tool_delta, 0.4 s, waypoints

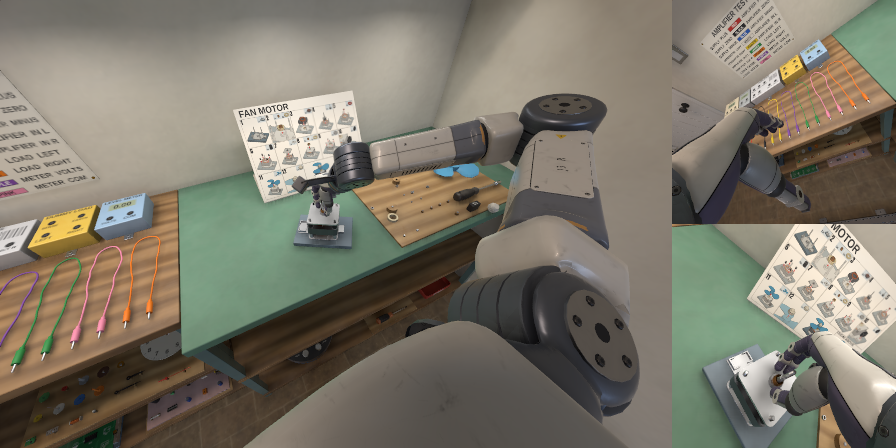R -34 423 461, -4 100 3, -43 -5 90, 22, tips 15 29 124, 24 65 125, 7 65 125, -10 41 64, -21 39 59. L -518 225 -49, 0 100 0, 59 0 -81, 96, tips 15 12 123, 21 -106 124, 4 -106 125, -13 -107 122, -28 -104 102. Base. Camera 529, 0 73 69, 100 0 0

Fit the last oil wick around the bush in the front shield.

R501502448500500500499t499500500i500500500m500500500r500500502l501500500 B500500500
